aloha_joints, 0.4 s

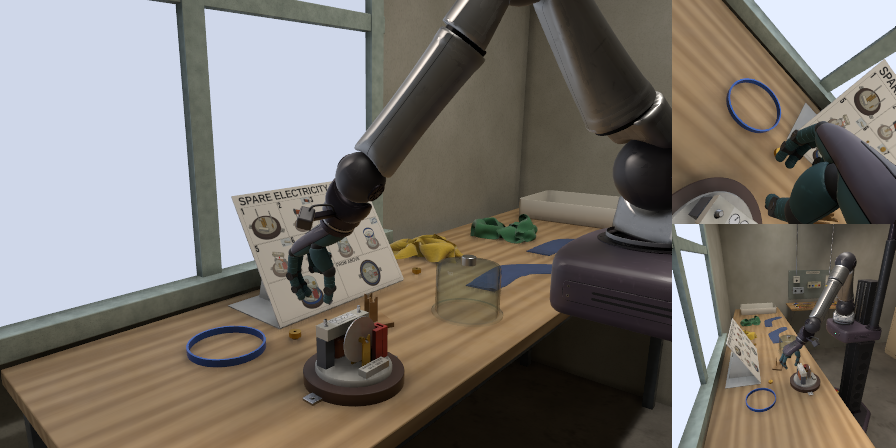R joints -53 40 -15 105 -54 19 85, 493 282 132, -2 -11 -99, 100 9 -3, 39, tips 15 20 124, 24 74 125, 6 74 126, -10 40 66, -22 39 59. Torso joints 734. Base. Camera -126 844 439, 69 -69 -21, -71 -71 -2
[-0.920, 0.690, -0.269, 1.825, -0.942, 0.328, 1.477, 0.41, 0.015, 0.020, 0.124, 0.024, 0.074, 0.125, 0.006, 0.074, 0.126, -0.010, 0.040, 0.066, -0.022, 0.039, 0.059, 0.734, 0.000, 0.000, 0.000]

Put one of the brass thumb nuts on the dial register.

[-0.688, 0.919, -0.306, 1.651, -0.967, -0.020, 1.346, 0.41, 0.015, 0.019, 0.124, 0.024, 0.074, 0.125, 0.006, 0.074, 0.126, -0.010, 0.040, 0.065, -0.022, 0.040, 0.059, 0.734, 0.000, 0.000, 0.000]
